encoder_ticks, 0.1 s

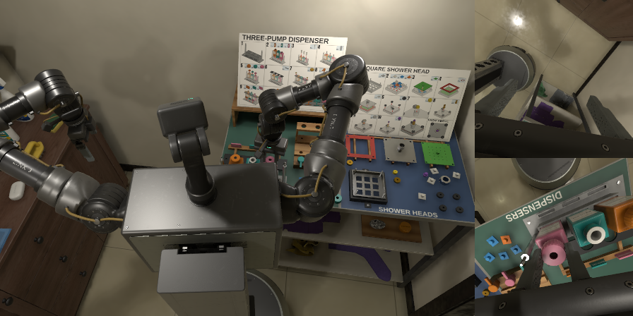R joints 107 27 -115 131 -67 1 -149, 399 -188 1001, 0 0 -100, 34 94 0, 34. L joints 149 60 -132 128 -84 27 -113, 380 420 1166, 0 0 -100, 99 16 0, 110. Torso joints 799. Base. Camera -353 -112 2057, 59 4 -81, -1 -100 -6
3269,2354,742,3543,1284,2057,355,34,3744,2733,542,3499,1096,2360,767,110,799,0,0,2048

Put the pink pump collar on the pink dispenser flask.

3268,2353,742,3541,1284,2058,362,30,3745,2733,542,3499,1096,2360,766,110,799,0,0,2048
